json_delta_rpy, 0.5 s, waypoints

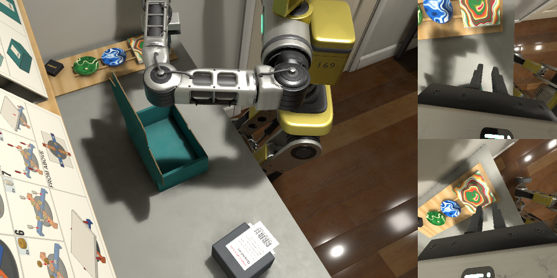R 444 -239 179, 0 0 -100, -98 -20 0, 20. L 405 -68 180, 3 -17 -98, -98 -20 0, 20. Base. Camera 197 861 1037, 3 -56 -83, -100 -8 2

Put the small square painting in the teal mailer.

{"right": {"position": {"x": 92.3, "y": -55.9, "z": -91.7}, "rotation": {"roll": 0.1, "pitch": -0.1, "yaw": 18.9}}, "left": {"position": {"x": 43.4, "y": -80.7, "z": -89.9}, "rotation": {"roll": -0.1, "pitch": -0.1, "yaw": 18.9}}, "base": {"forward": -0.3, "left": 0.3, "turn_left": 0.0}}
